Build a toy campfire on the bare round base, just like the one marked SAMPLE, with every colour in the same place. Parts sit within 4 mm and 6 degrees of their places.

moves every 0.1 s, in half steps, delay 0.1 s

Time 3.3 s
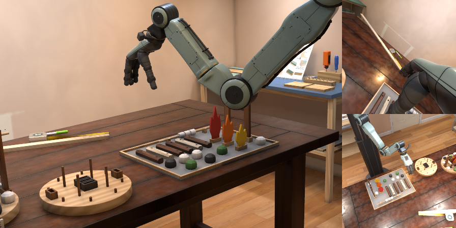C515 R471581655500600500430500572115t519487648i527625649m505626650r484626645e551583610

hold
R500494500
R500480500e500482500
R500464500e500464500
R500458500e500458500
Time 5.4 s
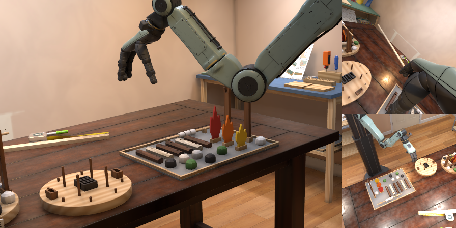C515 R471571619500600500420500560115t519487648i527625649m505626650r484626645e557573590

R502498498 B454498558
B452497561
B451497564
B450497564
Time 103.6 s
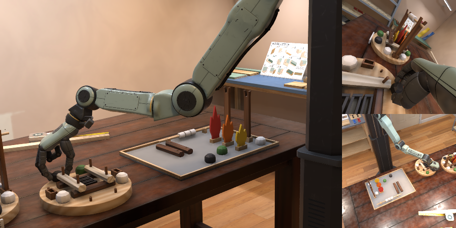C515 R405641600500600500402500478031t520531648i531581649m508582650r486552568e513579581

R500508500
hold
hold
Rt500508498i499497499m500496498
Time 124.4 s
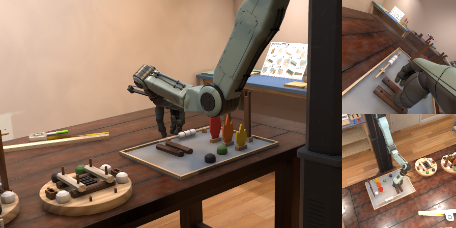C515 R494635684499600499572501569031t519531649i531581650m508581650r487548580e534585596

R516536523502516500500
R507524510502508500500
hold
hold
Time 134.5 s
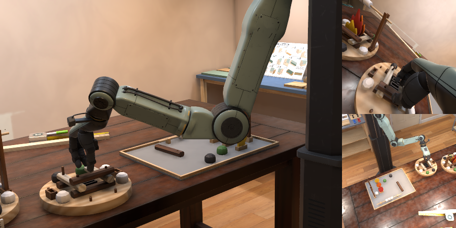C515 R434623577501600503441498581031t519531649i531582650m508582650r487548580e537593557

R534490552500536500500
R538504562500538500500
R547510573500538498500
R554512585500536498500
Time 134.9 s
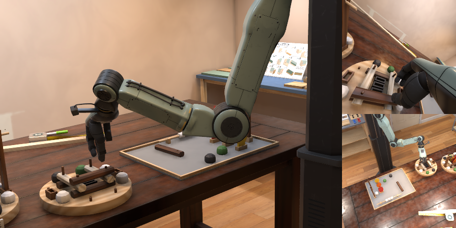C515 R443622590501600502465498594031t519531649i531582650m508582650r487548580e538593560

R556512590502536500500
R558512592502538500500
R558512592502538500500
R558514590502538500500
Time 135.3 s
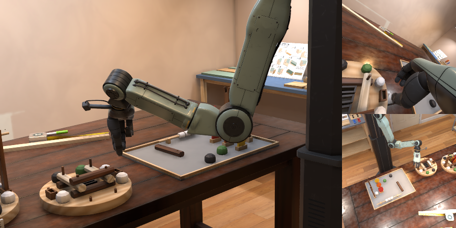C515 R456624610502600502493498600031t519531649i531582650m508582650r487548580e541594564

R558514590500536500500
R558512592500536500500
R559512594502538500500
R556514592502538500500
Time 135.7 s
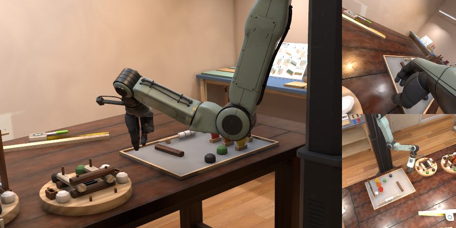C515 R469627630501600501522499598031t519531649i531582650m508582650r487548580e543595569

R556512592502536500500
R558512592502536500500
R556514590500538500500
R550512581500538500500
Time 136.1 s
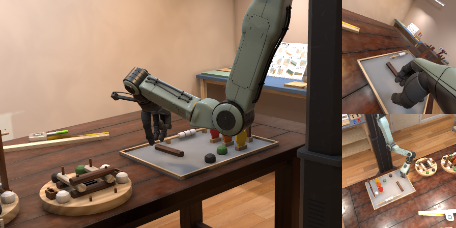C515 R483630651501600500548500588031t519531649i531582650m508581650r487548580e542593575

R543514569502536500500
R538520562502534500500
R534528556502530500500
R527536542502524500500
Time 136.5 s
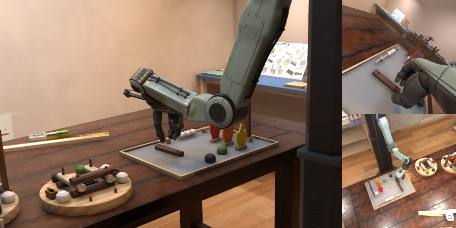C515 R493634666500600499570500571031t519531649i531582650m508582650r487548580e539590584

R518540527500516500500
R509526513500508500500
hold
hold
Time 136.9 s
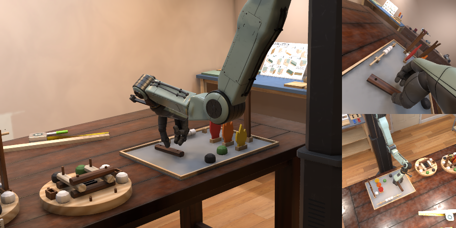C515 R496641671500600499577500563031t519531649i531582650m508581650r487548580e537589589

R500500498
hold
hold
R500506500500496500500
R500510498500490500500
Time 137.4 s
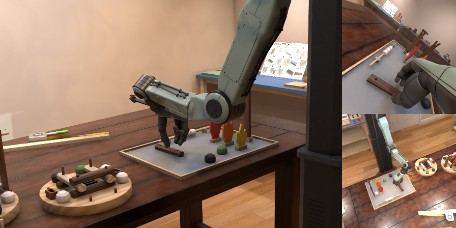C515 R496641671500600500577500563031t519531649i531582650m508581650r487548580e537589589

R500520498500492500500
R498528500500494500500
R500528500
R500522500
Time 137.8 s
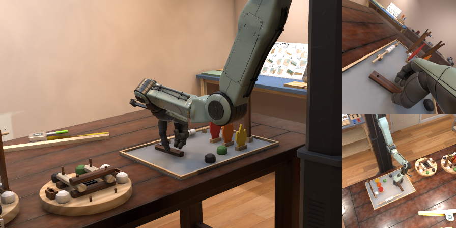C515 R496645671500600499573500568031t519531649i531582650m508581650r487548580e538589588

R500514500
hold
hold
Rt501502500i500499500m500498500
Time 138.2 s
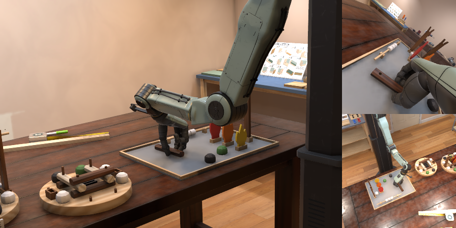C515 R496649671500600499573500568031t519531649i531582650m508581650r487548580e539589588

Rt501505500i500496500m500495500
Ri500496500m500495500
Rt500504500i500496500m500495500
Rt500501500i500496500m500499500
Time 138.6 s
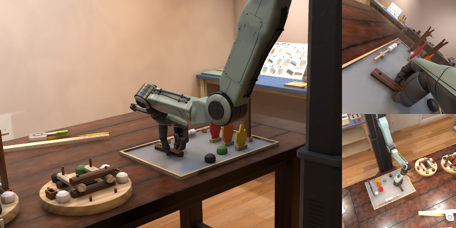C515 R496648671500600500573500568024t520535649i531578650m508578650r487548580e539590588

Rt500499500i500495500
Rt500506498i499498499m500496498
Rt501516496i499495498m500492497r500501497
Rt502525492i498491497m500488495r500500496
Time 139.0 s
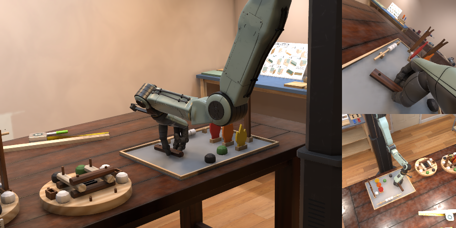C515 R496648671500600500573500568023t520534649i531575650m508576650r487548580e539590588

Rt503525492i499489497
R500498500t502524492m499487495r500500497
R500488500r500500497
R498474496i498489496r500500497
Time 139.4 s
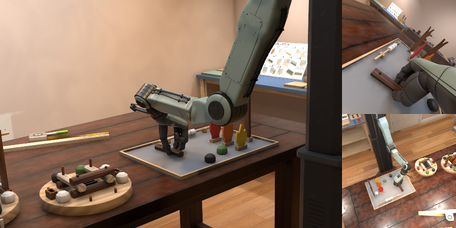C515 R496648671500600500573500568019t520537648i531576650m508575650r487548575e539590588

R485454483500490500500r500501497
R472444470500478500500r500501497
R465454462500472500500
R461470459500470500500r500501497
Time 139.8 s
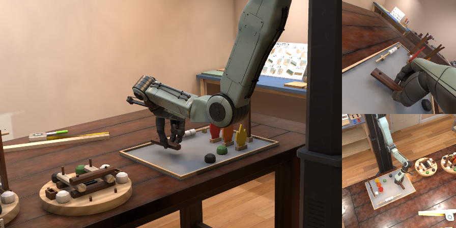C515 R492639667500600500567500574019t520537648i530576649m508575650r487549571e539590585

R457478457500466500500
R453480451500464500500
R446482442500464500500r499502499
R440482436498466500500
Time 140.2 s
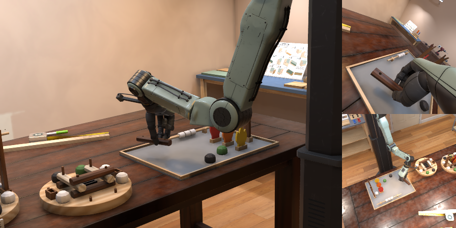C515 R483633657501600500546499589019t520537648i530576649m508575650r487550568e541592579

R435480432498466502500
R435480432500464502500
R435482434500464500500
R435482434498466500500
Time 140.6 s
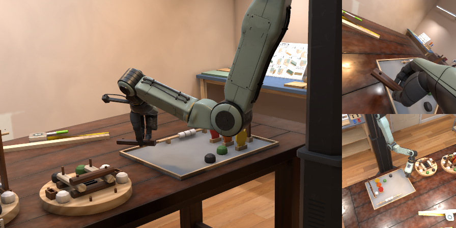C515 R468629643500600501520499598019t520537648i530576649m508575650r486552568e541593574

R435480432498466502500
R435480432498464502500
R435480432498464500500
R435480432498464500500
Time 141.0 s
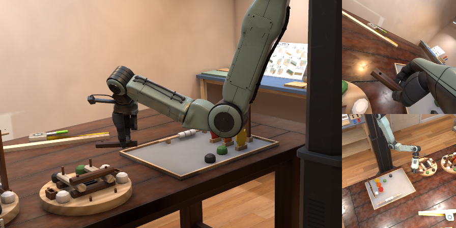C515 R454625628500600501493499600019t520537648i530576649m508575650r486552568e538593570

R437480434498466502500
R440482436498466502500
R446486444498464500500
R455490453500464500500
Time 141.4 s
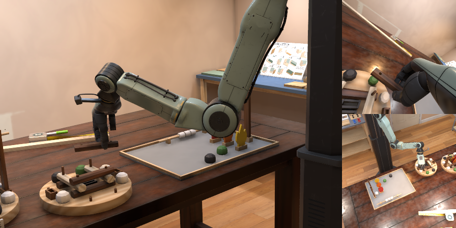C515 R439620613500600500467500594019t520537648i530576649m508575650r486552568e533591568

R457498457500468502500
R457508457498470502500
R468520466498476502500
R481530479498482502500
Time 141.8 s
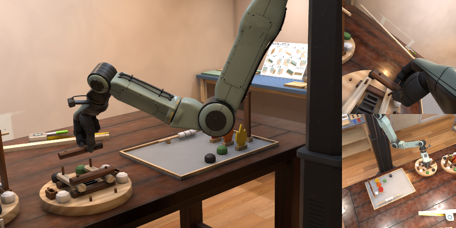C515 R429620603501600501443500582019t520537648i530575649m508575650r486552568e530590566

R491522491498490502500
hold
hold
R500500500500500500500
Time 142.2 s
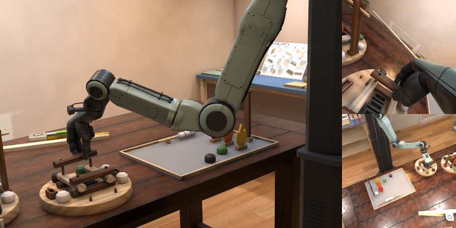C515 R426624600500600500437500577019t520537648i530575649m508575650r486552568e530591566

R500500500
Rr500498503
hold
Rr500498503
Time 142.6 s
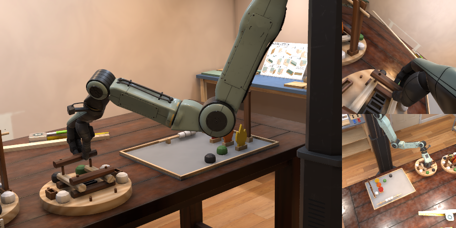C515 R426624600500600500436500577019t520537648i530575649m508575650r486551568e530591566

Rr500498502
Rr500498502
Rr500498502
hold
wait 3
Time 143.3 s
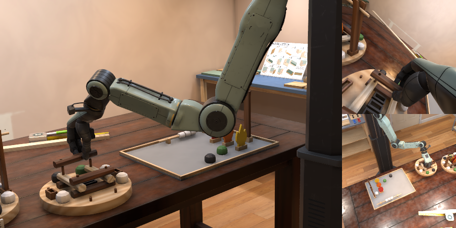C515 R426624600500600500437500577019t520537648i530575649m508575650r486547573e530591566

R502504500500498504500
R502508502501498508500
R502514502500498506500
R502514500
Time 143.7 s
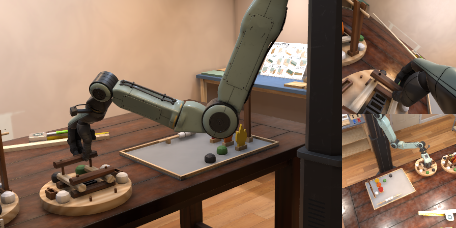C515 R426626600497600500436498577019t520537648i530575649m508575650r486547573e533591566

R500510500
hold
hold
hold
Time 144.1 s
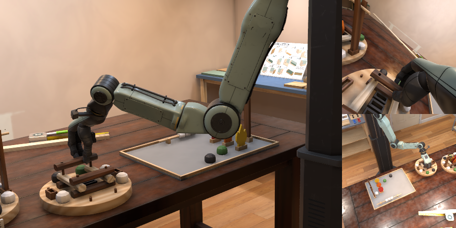C515 R426628600497600500435498576019t519537648i530575649m508575650r486547573e534592565

R500512500
R500524500
R500526500
R500520500
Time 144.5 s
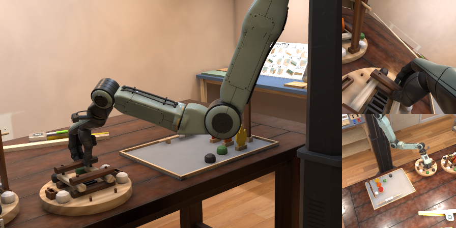C515 R426631600496600500435498576019t520537648i530575649m508575650r486547573e534592565

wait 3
R500502500t502518494i499492497m500491496r501498501
Rt500506498i500497499m500497499r500499500
Rt500499500i500501500m500501500r500501500
hold
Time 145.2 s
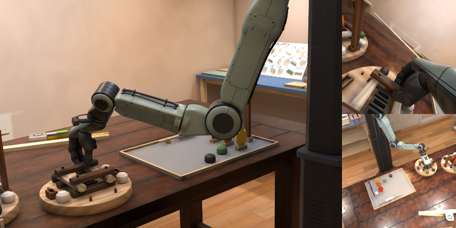C515 R426632600496600500435497576021t519536648i531576649m508576650r486546574e535592565

Ri500501500m500501500r500501500
Rt500499500i500501500m500501500
Rt500498500i500503500m500503500
Rt500493500i500507500m500508500r500500502
Rt500492500i500508501m500508500r500500504
Rr500501505
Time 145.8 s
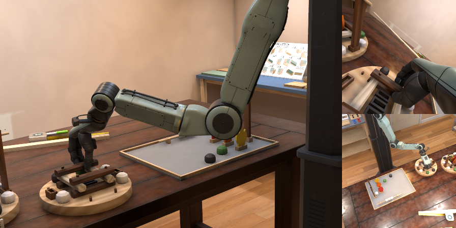C515 R426633600496600500435497576027t519533649i531579649m508579650r486547574e535592565

hold
hold
R500498500r500500501
R500492500
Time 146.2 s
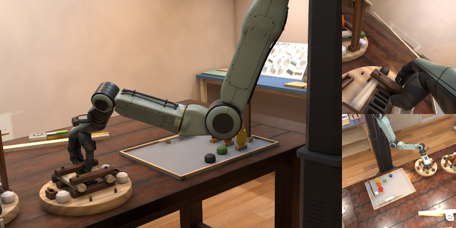C515 R426633600496600500435497576041t519526648i531586650m508586650r486548579e535592565

R500484500
R500476500
R504470504
R531472518500498498500
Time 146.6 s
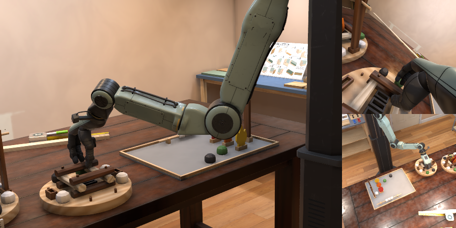C515 R426629600496600500435497576041t519526648i531586650m508586650r486548579e534592565

R561476536500494498500
R579488549500494500500
R590502554500494500500
R592510556500492498500
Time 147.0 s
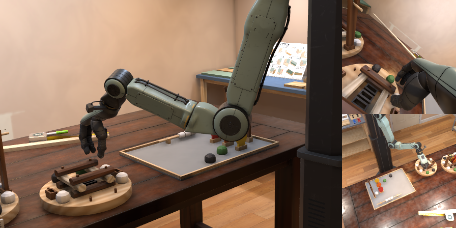C515 R438624607497600500433497574041t519526648i531586650m508586650r486548579e543595566

R590510556500494498500
R590510554500494498500
R590510554502494498500
R592510556502494498500
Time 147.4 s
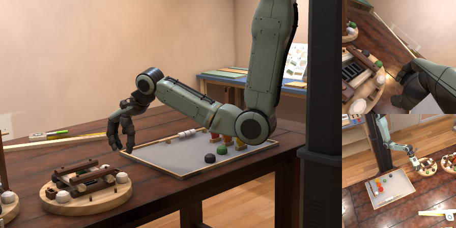C515 R459626619497600500429498570041t519526648i531586650m508586650r486548579e558597565

R592510556500494498500
R592510554500494498500
R590510554502494498500
R590510554502494498500
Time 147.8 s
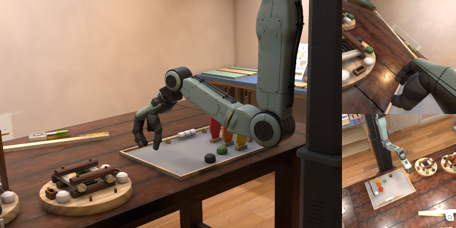C515 R479629631498600500425498566041t519526648i531586650m508586650r486548579e568598560

R590510554500494498500
R590510556500494498500
R592510556500496496500
R592510556500496496500
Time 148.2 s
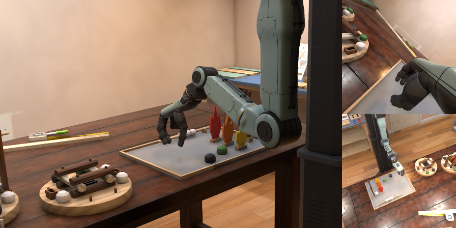C515 R500631643497600500422498562041t519526648i531586650m508586650r486548579e570598557

R590510554502494498500
R590510556502494498500
R590510556500494496500
R590510556500492496500
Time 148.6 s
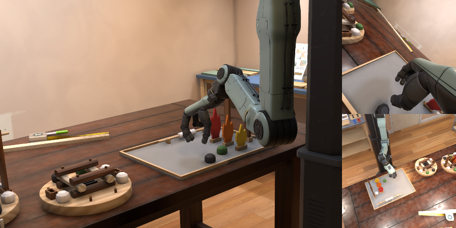C515 R521633655498600500419498559041t519526648i531586650m508586650r486548579e568598560

R586514552500492496500
R565522540
R542526525500498498500
R519516513
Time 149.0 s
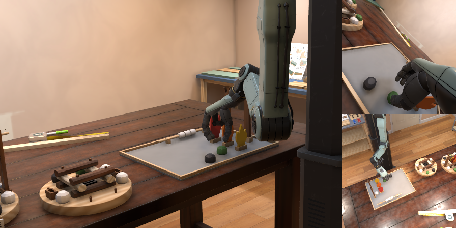C515 R539636665499600500416499555041t519526648i531586650m508586650r486548579e568598569

R504506504
hold
hold
hold
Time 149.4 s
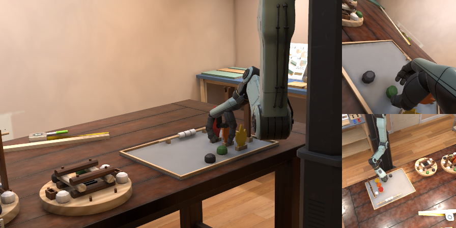C515 R542639667499600500416500554041t519526648i531586650m508586650r486548579e569598571

R500520500500498498500
R498540500
R498542500
R500532500
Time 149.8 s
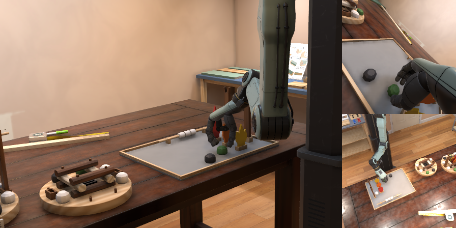C515 R541643667501600500415501553041t519526648i531586650m508586650r486548579e569598570

R500516500
R500504498
R500500498
hold
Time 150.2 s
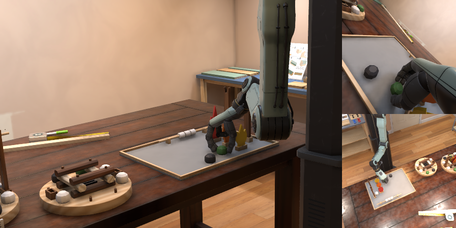C515 R541648667500600500415501553041t519526648i531586650m508586650r486548579e569598570

Rt500502500i500497500m500498500
Rt500505500i500494500m500495500
Ri500494500m500495500
Rt500504500i500494500m500495500
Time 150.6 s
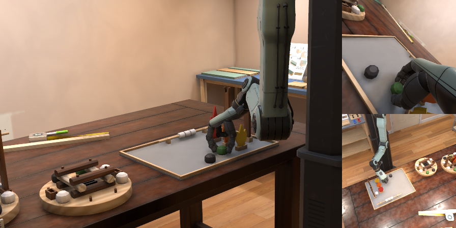C515 R541648667500600500415501553035t519528649i531582650m508583650r486548579e569598570

Rt500503499i500498499m500498499
Rt501510498i499496498m500496498r500501498
Rt501517496i499493498m500493497r501500496
Rt502518496i499492498m500492497
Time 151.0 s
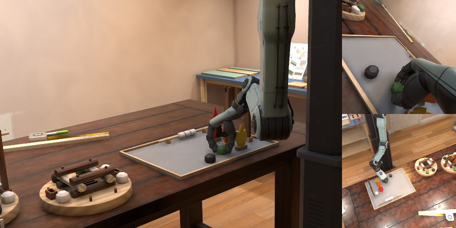C515 R541648667501600500415501553033t520529648i531580650m508581650r486549578e569598570

R500498500t501518496i499491498r500500497
R500488500m499492498r500500497
R498476498500498500500r500500497
R483458483500492500500r500501497
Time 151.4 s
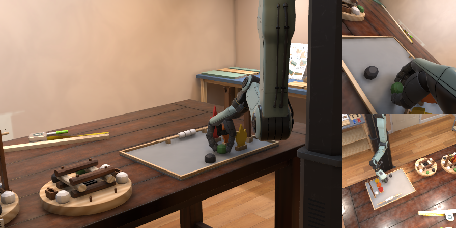C515 R541646667500600500415500553031t520530648i531579650m508581650r487548574e569598570

R468446466500486500500r500501497
R457456453500480500500
R450474445500474500500m500492497r500501497
R442484438498472500500
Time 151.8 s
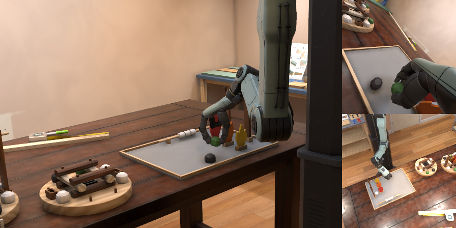C515 R534636659501600501409500542030t519531648i531579650m507581650r487549570e568598567

R433490430498472502500
R429492427498472502500r500502499
R429490425498474502500
R429490425498474502500
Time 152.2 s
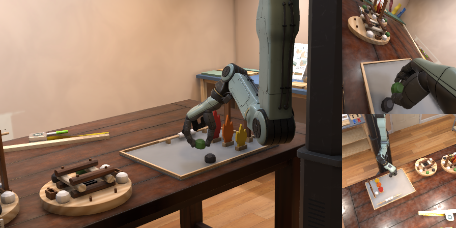C515 R519634644501600501402501522030t519531648i531579650m507581650r487551568e568598562

R429492425498474502500
R431492425498476502500
R431492427500476502500
R429490427500474502500
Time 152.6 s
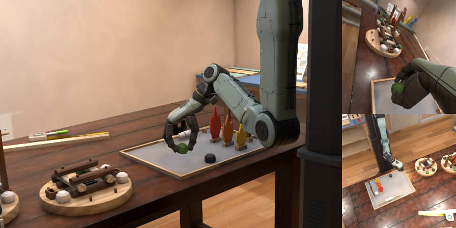C515 R503631627501600501400501503030t519531648i531579650m507581650r487552568e569598557

R429490425498474502500
R429492425498476502500
R429492425498476502500
R427490425498474502500
